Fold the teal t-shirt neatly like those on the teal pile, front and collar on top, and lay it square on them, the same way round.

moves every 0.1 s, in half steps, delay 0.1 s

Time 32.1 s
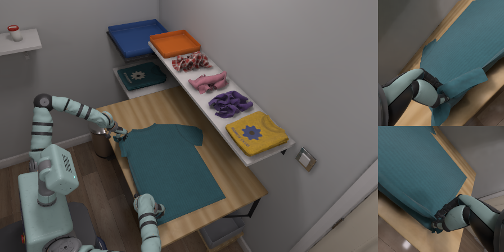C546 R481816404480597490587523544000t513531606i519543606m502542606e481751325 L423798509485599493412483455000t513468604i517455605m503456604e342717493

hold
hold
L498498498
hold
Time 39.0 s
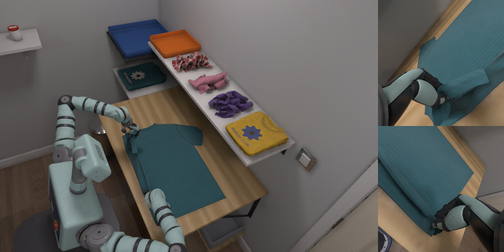C546 R486816406467593484583537542000t513531606i519543606m502542606e506749334 L438798516476596488414473457000t513468604i517455605m504456604e354740520

R506498503497500506500 L525502510497500504500
R513498508492500513500 L549508521495502509500
R517502509492502515500 L557518526494502511500
R517504507494502513500 L555524526497500510500
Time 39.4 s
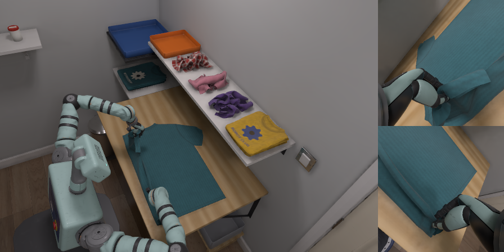C546 R487816407461590480581543540000t513531606i519543606m502542606e506750335 L445799519471595486415468458000t513468604i517455605m504456604e362738520

R514506504496500512500 L547526521497500508500
R512506504496500512500 L540528518497502506500
R510506503495500509500 L534532517497502504500
R508508503497500506500 L530534514499500504500
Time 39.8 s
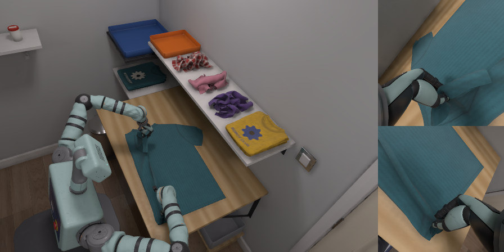C546 R491818408452585477576553537000t513531606i519543606m502542606e507752337 L456807524465592482417461460000t513468604i517456605m504456604e381736519

R506510503497502506500 L523536511499500504500
R506508503 L517534509e536520499
R504506501499500504500 L513532506500500502500e528522500
R502506500 L508530501
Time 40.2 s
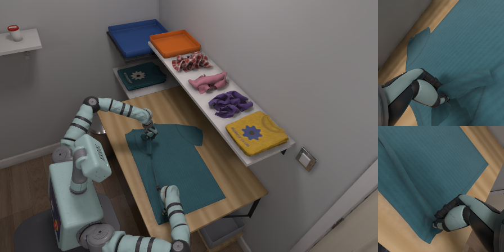C546 R492821409449582476574557536000t513531606i519543606m502542606e507753338 L461815526462591482418458461000t513468604i517456605m504456604e388740518

R500506500 L504528501
R498506498498502500500 L502524500
R498502498 L500514500500502500500
R498498500500500500500
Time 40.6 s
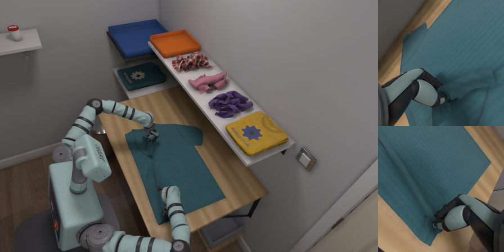C546 R492822409448582475574557535000t513531606i519543606m502542606e507754339 L462821527461590482418457461000t513468604i517456605m504456604e391742518

hold
R498498498
hold
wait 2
R504496501503500496500
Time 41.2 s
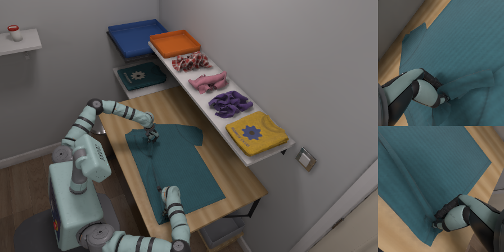C546 R492822409448582475574557535000t513531606i519543606m502542606e507754339 L462821527461590482418457461000t513468604i517456605m504456604e391742518

R510496503505500493500
R511496506505500491500
R510496503504500488500
R504496501503500492500
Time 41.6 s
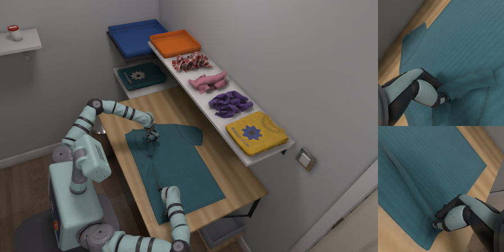C546 R495822410453585478577552537000t513531606i519543606m502542606e507754339 L462821527461590482418457461000t513468604i517456605m504456604e391742518

R500496500
hold
hold
R498498498503500492500t504534483 L498496498503500494500
R498496498506500485500t503525489i498487494m502496496 L498496498506500487500t502480491i499513494m499503498
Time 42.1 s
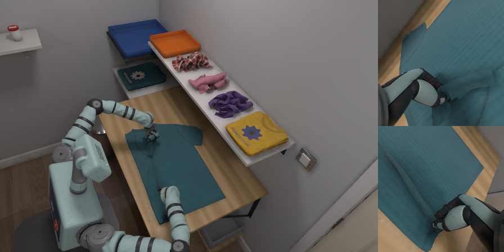C546 R495822411455587479578550537000t513531606i519543606m502542606e507754339 L462821527461590482418457461000t513468604i517456605m504456604e391742518

R496494497509500483500t501504497i499505500m501509500 L496494499508500485500t501499498i500496499m499491500e486490500
R496496497509500483500t500487499i500518500m500519501 L496494497506500487500t500514501i501487500m499483501
R498496498509500483500t501482499i502518500m501516500 L498494498506500487500t500518501i502482500e494492499
R500496500509500483500t500482500i502517499m501513499 L500496498506500487500t500518501i501483500m500487501
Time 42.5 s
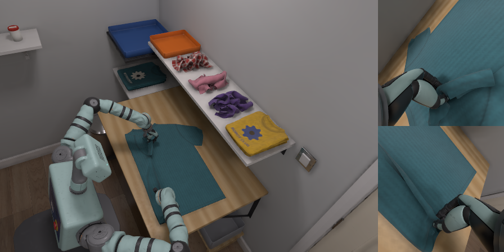C546 R495822410466593484584538540006t512531604i517549606m502551606e507753337 L462821527471595486415468459008t513470603i517451605m503448604e387740519

R498496498509500483500t500491500i501507499m501506499 L498496498508500487500t500508500i500491500m500494500
R496496497509500483500t500498500 L496496497508500487500t500502500i500498500
R496496497509500483500 L496494497506500487500
R498496498509500483500 L498496498506500487500
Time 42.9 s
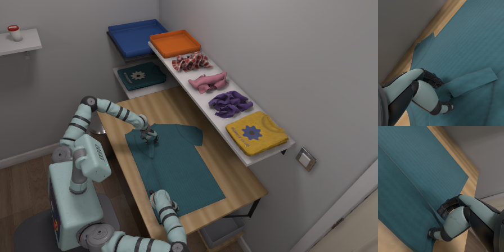C546 R496822411480598490588522542036t513515604i518563605m503563605e507753336 L462821527482598492411480458037t513485605i518436605m503436605e382739519

R498496498509500483500 L498496500506500485500
R498496500508500485500 L498496498506500487500
L498496498503500492500
R498498498 L498496498
